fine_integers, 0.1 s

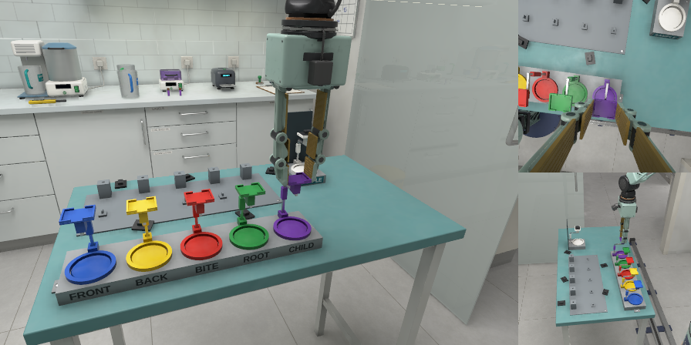R 359 -627 162, 1 0 -100, -1 -100 0, 47. Base. Camera -153 -353 411, 85 -33 -41, -35 -94 2
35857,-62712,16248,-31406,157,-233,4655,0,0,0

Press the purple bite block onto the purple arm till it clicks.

35768,-62758,15848,-31386,149,-264,3772,3,-1,2
